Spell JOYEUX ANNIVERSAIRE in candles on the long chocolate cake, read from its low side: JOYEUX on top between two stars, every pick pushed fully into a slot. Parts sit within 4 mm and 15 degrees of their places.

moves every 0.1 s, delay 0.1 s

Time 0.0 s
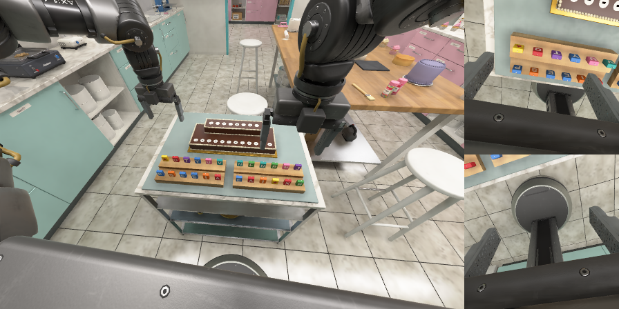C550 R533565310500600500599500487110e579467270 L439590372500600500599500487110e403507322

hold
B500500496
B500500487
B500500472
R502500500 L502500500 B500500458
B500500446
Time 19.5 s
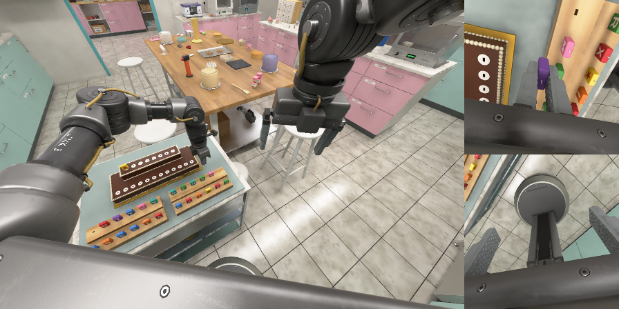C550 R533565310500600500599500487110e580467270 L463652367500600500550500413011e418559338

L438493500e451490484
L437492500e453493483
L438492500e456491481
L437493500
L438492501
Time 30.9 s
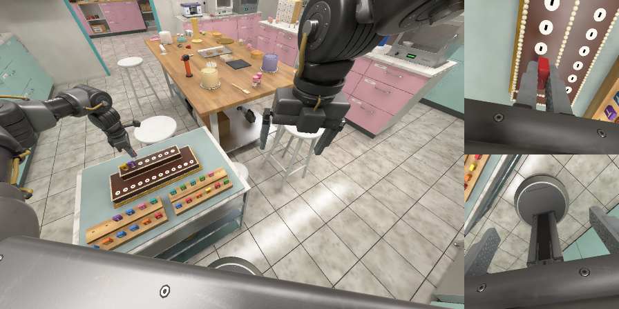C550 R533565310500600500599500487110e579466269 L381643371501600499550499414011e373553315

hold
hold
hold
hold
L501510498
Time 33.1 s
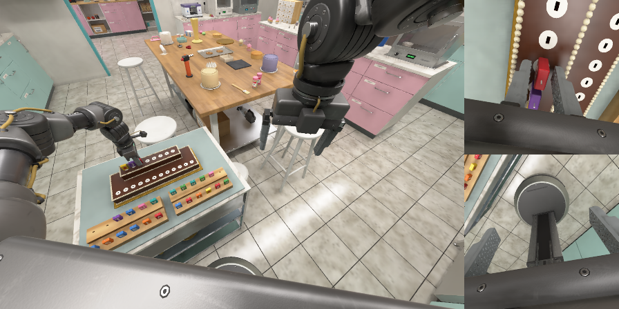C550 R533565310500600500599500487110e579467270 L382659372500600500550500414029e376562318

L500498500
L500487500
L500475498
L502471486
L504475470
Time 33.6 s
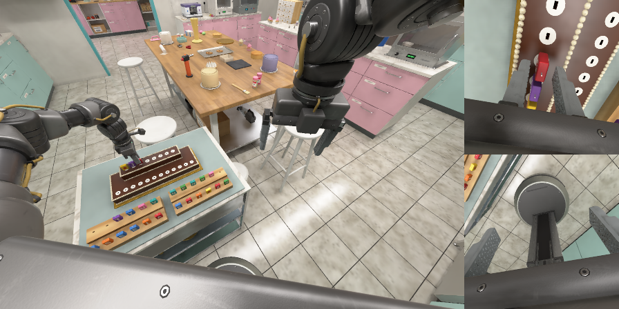C550 R533565310500600500599500487110e579467270 L382653371500600500550500414029e375559317

L506488453
L507501443
L508511438
L509515439
L509516439e478503466
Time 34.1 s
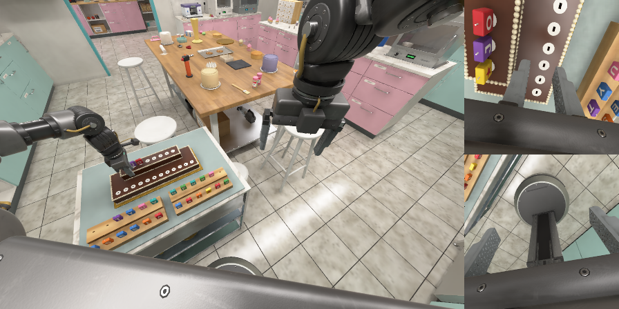C550 R533565310500600500599500487110e580467270 L385651348500600500550500414029e361556301

L509516439e480502466
L509516439e483503468
L509517439e486505470
L507519449
L505519461
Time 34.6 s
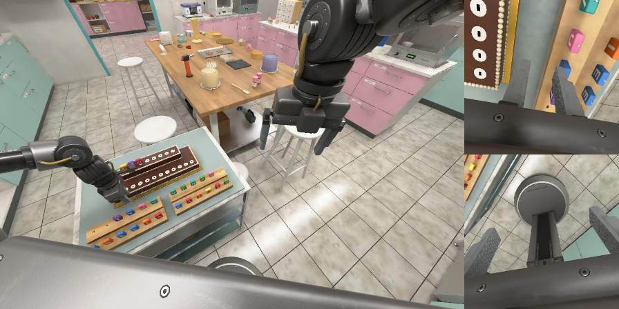C550 R533565310500600500599500487110e579467270 L389659320500600500550500414029e351558285

L503514478
hold
hold
hold
hold
L500509499
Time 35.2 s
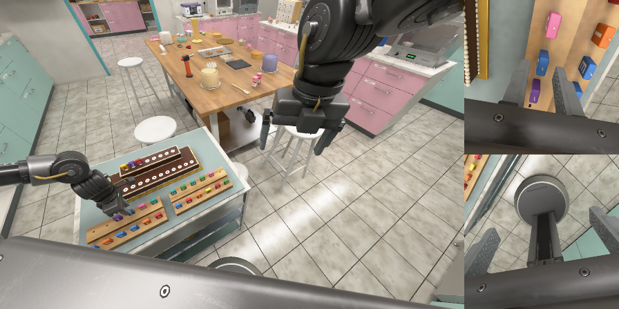C550 R533565310500600500599500487110e579467270 L390664312500600500550500414029e349560281

L500518498
L500522498
L500517500
L501510500
hold
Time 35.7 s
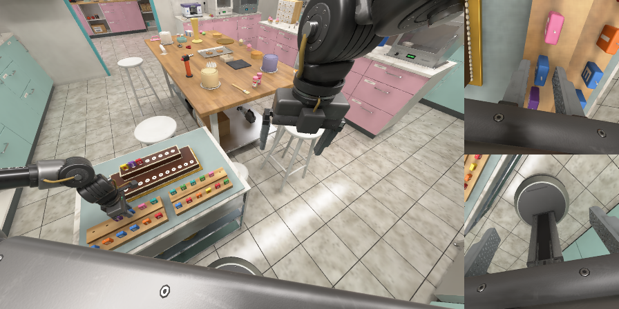C550 R533565310500600500599500487110e579467270 L390670311500600500550500414029e351562283

hold
L500499500
hold
hold
L500500500500500500471
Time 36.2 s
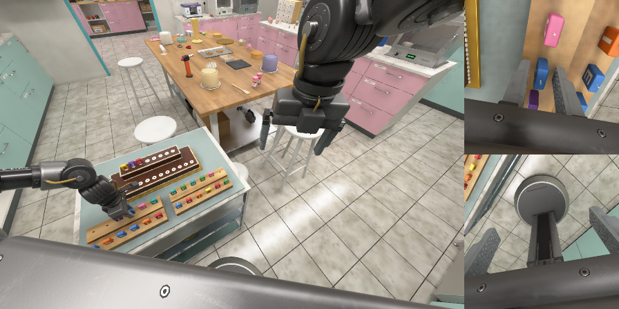C550 R533565310500600500599500487110e579467270 L390671311500600500550500414029e351563283

hold
hold
hold
L500498500
L500491500
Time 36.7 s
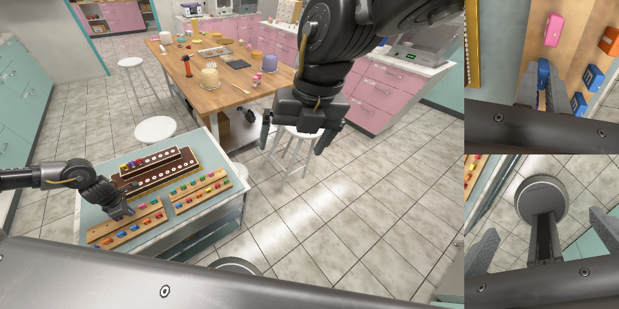C550 R533565310500600500599500487110e579467270 L390671311500600500550500414011e351563283

L500481500
L501472500
L500468502
L500468514
L500471528
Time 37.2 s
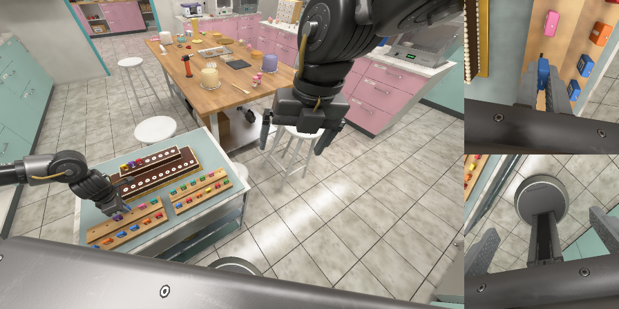C550 R533565310500600500599500487110e579467270 L390660312501600500550500414011e349559280

L500477542
L499483550e514492532
L499486554e517493535
L499487555500500501500
L500488554
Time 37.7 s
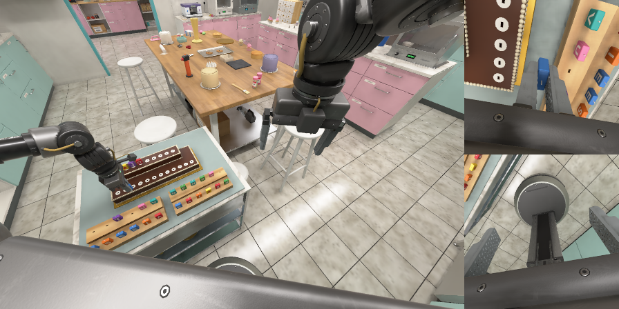C550 R533565310500600500599500487110e579467270 L389651330501600500550499414011e353555289

L500488555
L499488554
L499489554
L499489555e531493538
L500491554e536489539
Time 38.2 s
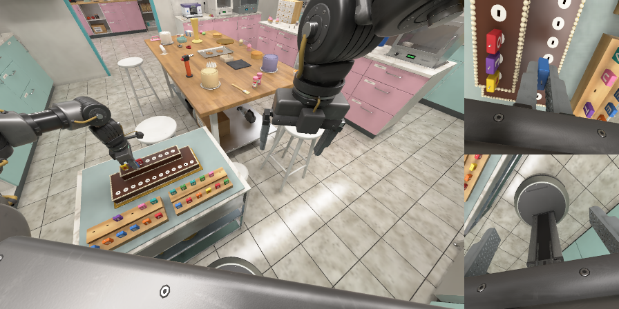C550 R533565310500600500599500487110e579467270 L389645359500600499550499414011e364555306

L500494548e536491535
L500498537
L499501521
L499501508
hold
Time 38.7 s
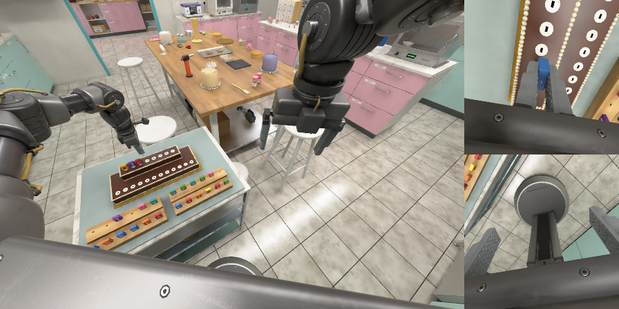C550 R533565310500600500599500487110e579467269 L389644376500600499550500414011e379552320

hold
hold
hold
L501511500
L501521499
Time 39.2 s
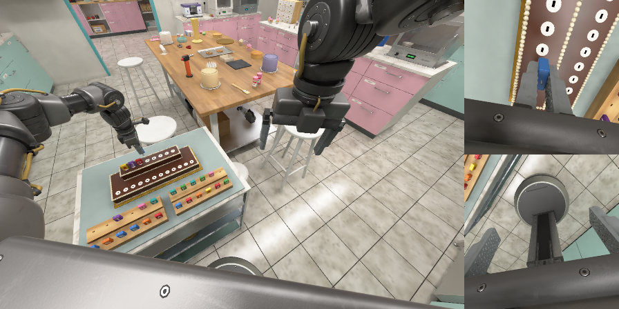C550 R533565310500600500599500487110e579467270 L389644376500600500550500414011e379552321

L501524499
L500520500
L500517500
L500515500
L501516499
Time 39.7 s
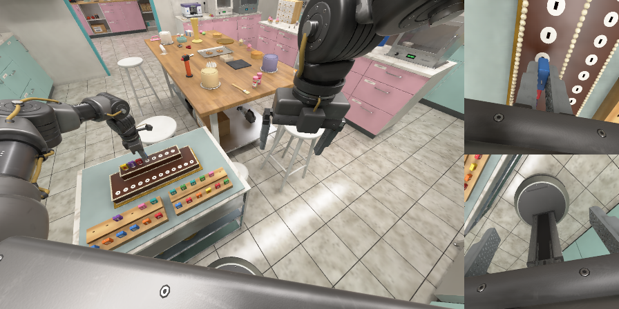C550 R533565310500600500599500487110e580467270 L389653376500600500550500414011e381558322

L500516500
L500512500
hold
hold
hold
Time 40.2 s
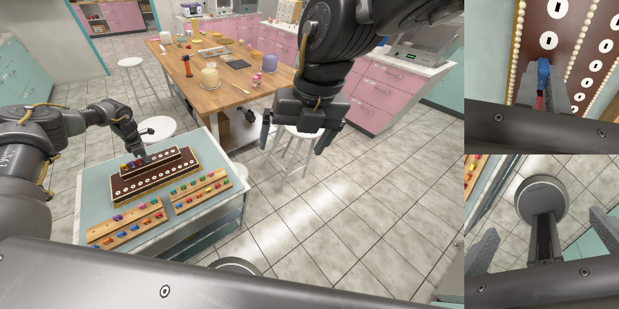C550 R533565310500600500599500487110e579467270 L389659376500600500550500414011e382561322

hold
L500501500
hold
L500501500500500500518
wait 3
L500498500
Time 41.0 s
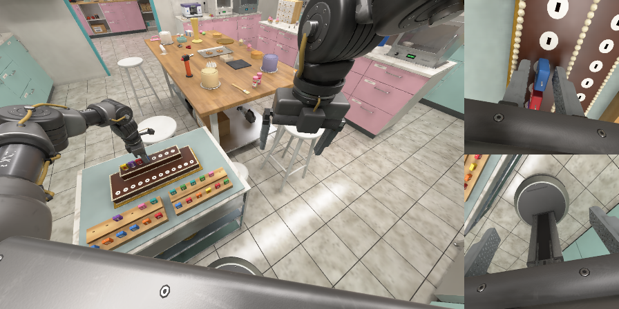C550 R533565310500600500599500487110e579467270 L389659376500600500550500414029e382561322

L500488499
L500475498
L500468487
L500470472
L499481454e461483465
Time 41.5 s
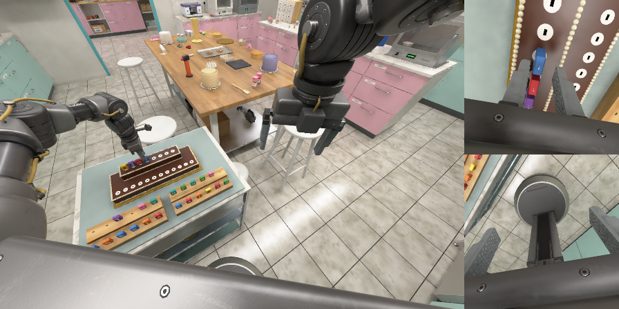C550 R533565310500600500599500487110e579467269 L389650373500600500550500414029e379557320

L499494443
L499506436
L499511435
L499512435
L499512436
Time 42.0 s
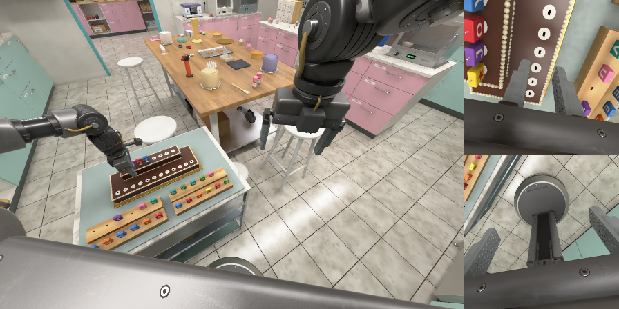C550 R533565310500600500599500487110e580467270 L389649346500600500550501414029e361554302

L500512437
L499512435
L500512436
L499512436
L499513437
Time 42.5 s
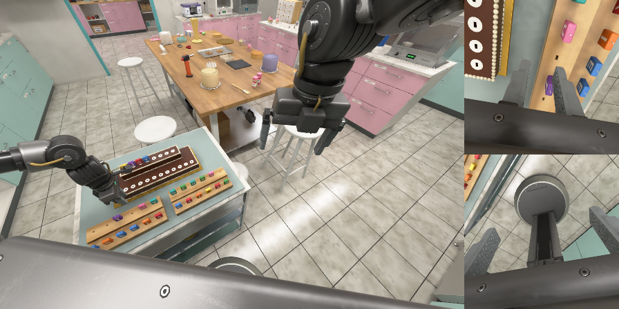C550 R533565310500600500599500487110e580467270 L388655316500600500550500414029e350556282

L499513438
L500516447
L500517460
L500513477
hold
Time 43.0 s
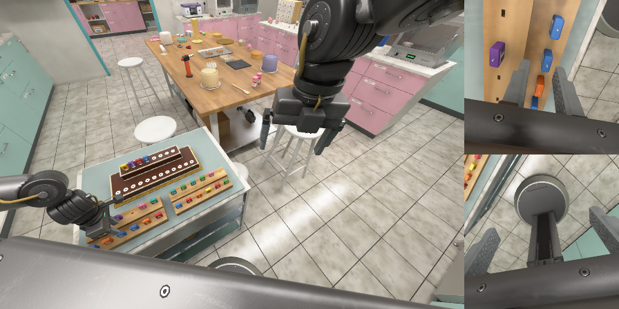C550 R533565310500600500599500487110e580467270 L388662292500600500550500414029e345557267

hold
hold
L500500500
L500506499
L500519499
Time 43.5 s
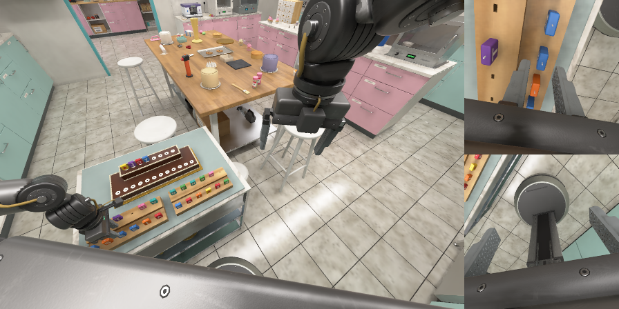C550 R533565310500600500599500487110e579467270 L388663290500600500550500414029e344557265

L500529499
L499529500
L499522500
L500511500
hold
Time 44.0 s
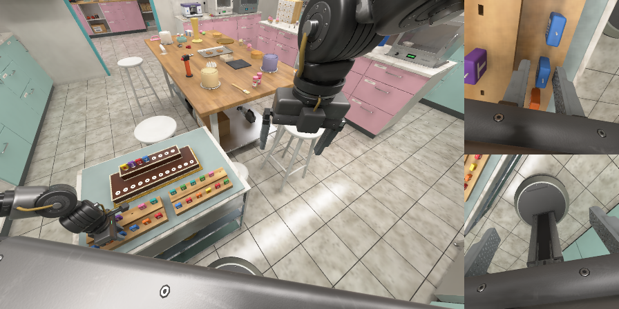C550 R533565310500600500599500487110e580467269 L388675290500600500550500414029e346561271

hold
hold
hold
hold
L500500500500500500471
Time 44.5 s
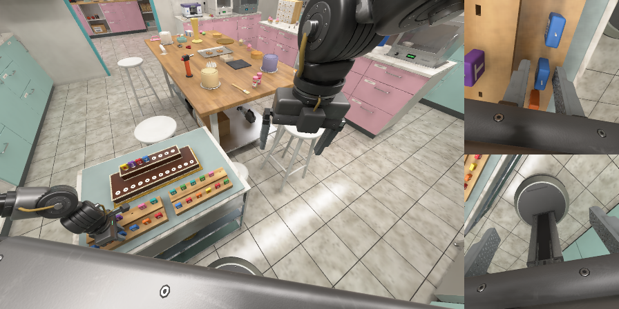C550 R533565310500600500599500487110e579467270 L388675290500600500550500414029e346561271

hold
hold
hold
hold
hold
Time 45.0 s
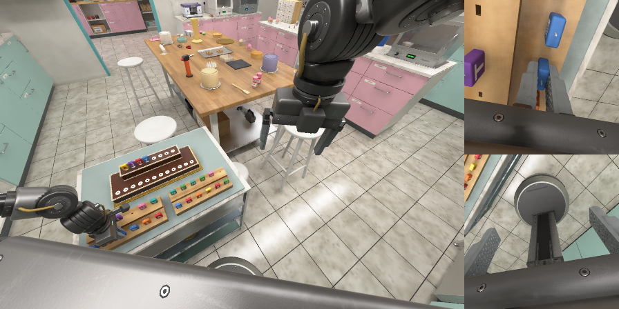C550 R533565310500600500599500487110e579467270 L388675290500600500550500414011e346561271

L500496500
L500487500
L500477500
L500469500
L501467506
L502469520
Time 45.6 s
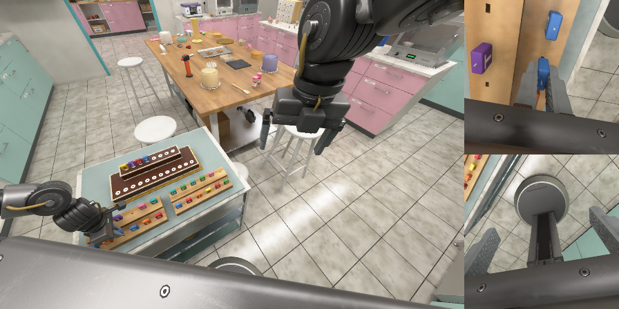C550 R533565310500600500599500487110e579467270 L388668290500600500550500414011e345558267

L504474536
L505480549e508499532
L506484556e512499539
L505487558e513497540
L506488557
